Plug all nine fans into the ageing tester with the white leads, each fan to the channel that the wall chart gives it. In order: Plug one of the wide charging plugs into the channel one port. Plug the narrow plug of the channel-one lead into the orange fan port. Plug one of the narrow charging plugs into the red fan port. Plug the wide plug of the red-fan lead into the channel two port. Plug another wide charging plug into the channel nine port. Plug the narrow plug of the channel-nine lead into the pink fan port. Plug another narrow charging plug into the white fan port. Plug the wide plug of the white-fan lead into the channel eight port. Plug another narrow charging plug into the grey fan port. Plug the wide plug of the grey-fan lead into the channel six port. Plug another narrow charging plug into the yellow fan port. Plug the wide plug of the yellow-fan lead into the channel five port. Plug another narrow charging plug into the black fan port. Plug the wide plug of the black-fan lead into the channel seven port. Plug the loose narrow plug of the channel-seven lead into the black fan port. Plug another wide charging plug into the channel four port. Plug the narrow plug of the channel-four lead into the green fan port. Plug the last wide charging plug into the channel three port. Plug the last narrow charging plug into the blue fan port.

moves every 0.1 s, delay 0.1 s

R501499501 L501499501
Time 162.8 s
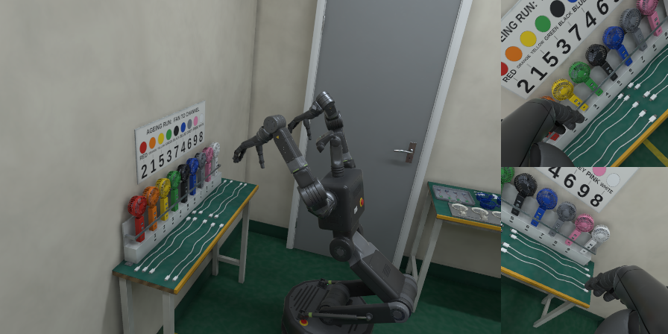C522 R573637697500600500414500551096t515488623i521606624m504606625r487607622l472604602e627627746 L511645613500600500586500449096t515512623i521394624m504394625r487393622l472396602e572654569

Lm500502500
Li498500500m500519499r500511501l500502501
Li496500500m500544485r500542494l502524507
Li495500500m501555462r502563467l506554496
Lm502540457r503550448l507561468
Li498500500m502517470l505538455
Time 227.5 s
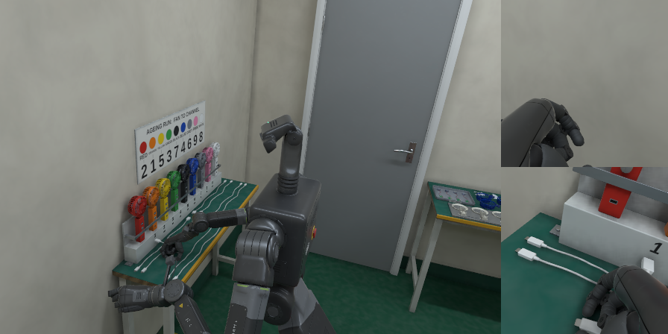C522 R429757587488593465405500532009t517529607i518563608m507543569r490541561l478541555e535703613 L413715483447567553584534542012t517472607i517434608m507456574r490460566l478460559e504707404

Ri499501499r500499503
Rt500501500m500500503r500499503l500500502
Rl500500502
R500498500
R500494500i500499500
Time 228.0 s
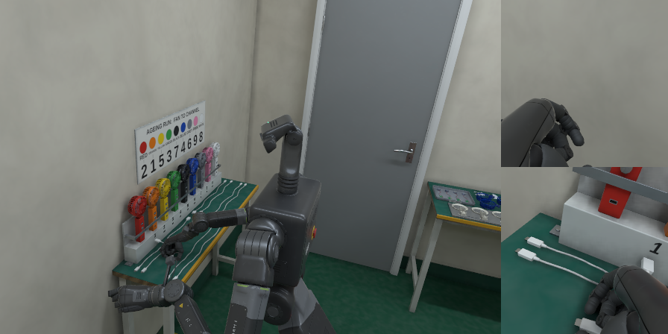C522 R429757587488593465405500532009t517529607i518565608m507543574r490540565l479539559e535703613 L413715483447567553584534542012t517472607i517434608m507456574r490460566l478460559e504707404

R500490501
R500487501r500500501
R500487500
R500492500
hold
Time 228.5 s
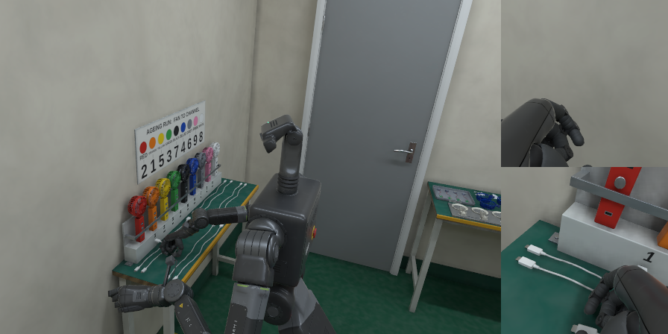C522 R429752587488593465405500532009t517529607i518564608m507543574r490540566l479539559e535702614 L413715483447567553584534542012t517472607i517434608m507456574r490460566l478460559e504707404

hold
hold
hold
hold
R499499500
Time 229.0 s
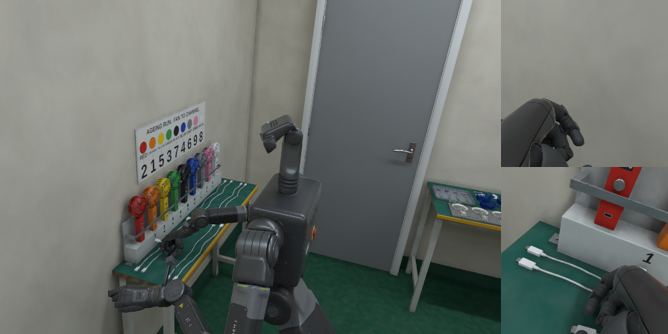C522 R429752587488593465405500532009t517529607i518564608m507543574r490540566l479539559e535702614 L413715483447567553584534542012t517472607i517434608m507456574r490460566l478460559e504707404

hold
hold
hold
R502498504501500500500
R503495510503500499500
R506490519505500499500
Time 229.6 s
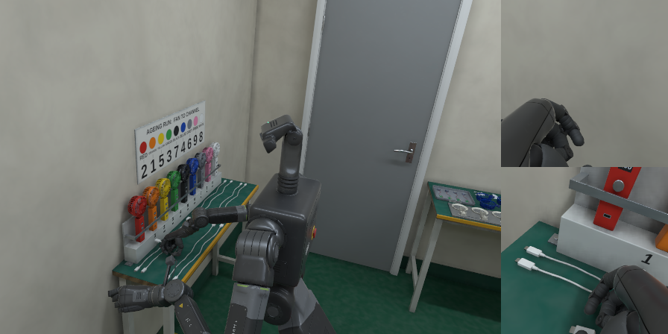C522 R430751588489593466405500532009t517529607i518564608m507543574r490540566l479539559e535702615 L413715483447567553584534542012t517472607i517434608m507456574r490460566l478460559e504707404

R507487524506500498500
R507489522506500498500
R504492515504500498500
R502496508
hold
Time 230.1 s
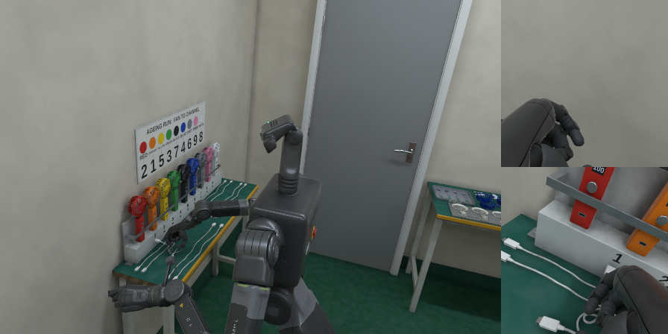C522 R432746598491596474405500532009t517529607i518564608m507543574r490540566l479539559e537697620 L413715483447567553584534542012t517472607i517434608m507456574r490460566l478460559e504707404

hold
hold
R499504494501501500500
R498508488503501500500
R498512483504501500500
R497513483504502500500
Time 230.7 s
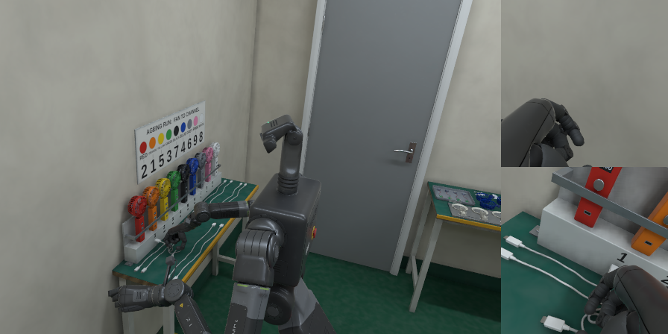C522 R432749595491597476406500533009t517529607i518564608m507543574r490540566l479539559e536699618 L413715483447567553584534542012t517472607i517434608m507456574r490460566l478460559e504707404

R497514486
R498512492
R499511497
R499509498
hold
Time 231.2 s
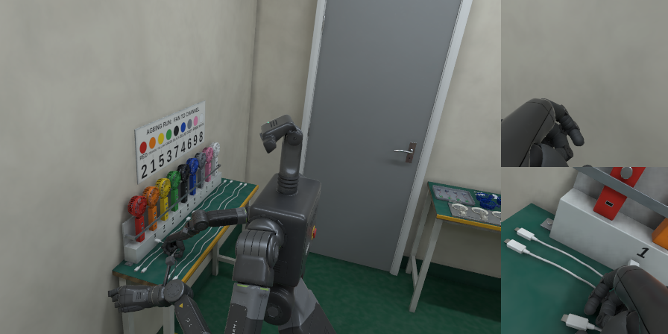C522 R431755590491597479406499535009t517529607i518564608m507543574r490540566l479539559e534703613 L413715483447567553584534542012t517472607i517434608m507456574r490460566l478460559e504707404

hold
hold
Rt500503500i500497500
Rt500505500i500495500
R500500500
Ri500495500
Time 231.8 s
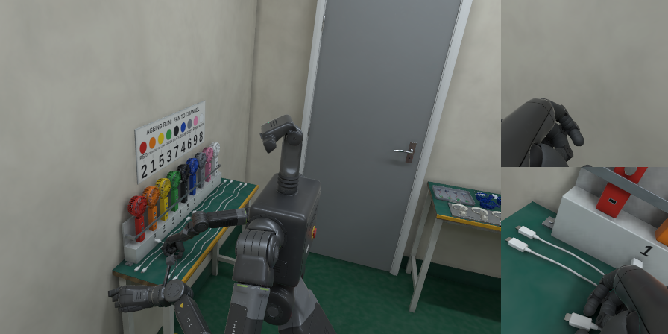C522 R431756590491597479406499535005t517532607i518562608m507543574r490540566l479539559e534704612 L413715483447567553584534542012t517472607i517434608m507456574r490460566l478460559e504707404

Rt500502500i500495500
Rt500498499i500499499
Rt501501498i501498498m500500499r500500498l500500499
Rt501504497i501495497m500500497r500500497l501500497
Rt501507497i501493497
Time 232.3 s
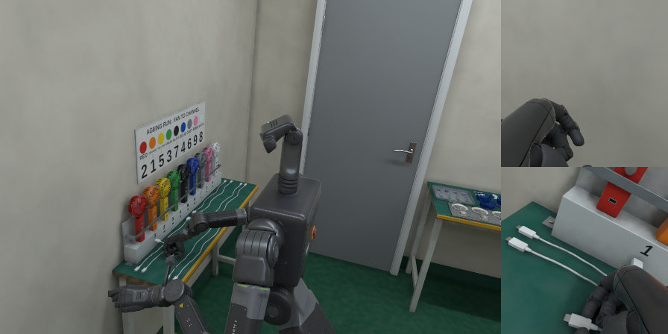C522 R431756590491597479406499535003t517533606i518558607m507543574r490540566l479539559e534704612 L413715483447567553584534542012t517472607i517434608m507456574r490460566l478460559e504707404

Rm500500497r500500497l501501497
R500498501t500507497i501493497m500500497r500500497l501500497
R500494501m500500497
R500489501m500500497r500500497l500500498
R500484500m500500497l500500498
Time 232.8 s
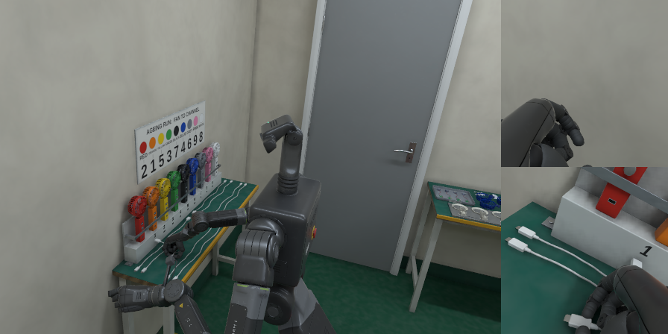C522 R431755590491597479406499535001t518534606i518557608m507543569r491540561l480539555e534704613 L413715483447567553584534542012t517472607i517434608m507456574r490460566l478460559e504707404

R500481500500501500500m500500497r499500497e499493507
R501476502500506501500m500500497r499501498l500501498
R502471504499511502500
R502465506498516504500
R502463507498518504500m500501499r500501499l500501499
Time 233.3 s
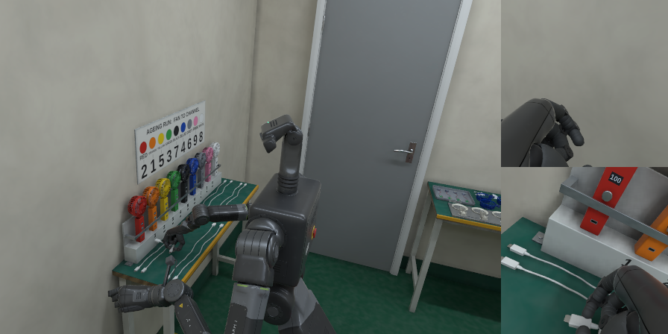C522 R431745591488597479409497542001t517534606i518557608m507543564r490540558l479540552e535702615 L413715483447567553584534542012t517472607i517434608m507456574r490460566l478460559e504707404

R500468508498519505500
R499476509498520505500
R498487508499520504500m500501499r500502499l500501500
R498492506499519504500
R498496505498519505500
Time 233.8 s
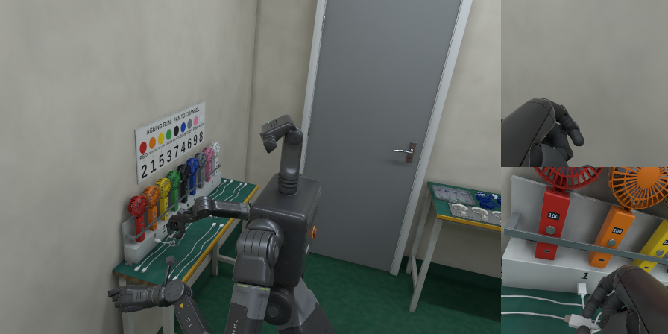C522 R431731595473595483428493569002t517534606i518557608m507544563r490542557l478541551e535704612 L413715483447567553584534542012t517472607i517434608m507456574r490460566l478460559e504707404

R499497506498519505500e495509486
R498497506498519505500e493508486
R498498506499519504500
R497499506499519504500
R497500507499520505500
